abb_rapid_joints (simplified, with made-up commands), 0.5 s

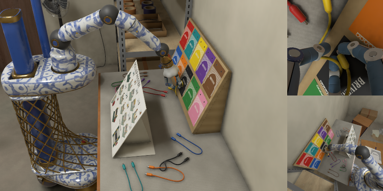R joints 25 55 17 80 -17 25 -3, 686 -135 58, 37 0 -93, 93 0 37, 15, tips 0 -17 146, 13 6 146, -13 6 146. Torso joints 583. Base. Camera 328 -1496 963, 10 81 -57, 99 -12 -1
MoveAbsJ [25.0,55.5,17.0,80.3,-17.2,25.2,-3.5], v10, fine, tool0;
g_MoveTo 14.8;
Set_thumb [0.0,-16.7,146.4];
Set_index [13.2,6.3,145.7];
Set_middle [-13.5,6.1,145.6];
Set_torso [583.4];
Set_base [0.0,0.0,0.0];

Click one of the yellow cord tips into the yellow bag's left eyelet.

MoveAbsJ [24.9,55.9,17.1,79.5,-17.2,25.5,-3.6], v10, fine, tool0;
g_MoveTo 0.0;
Set_thumb [0.0,-13.7,146.4];
Set_index [0.0,2.4,142.5];
Set_middle [-0.6,2.2,142.3];
Set_base [0.1,-0.1,0.0];
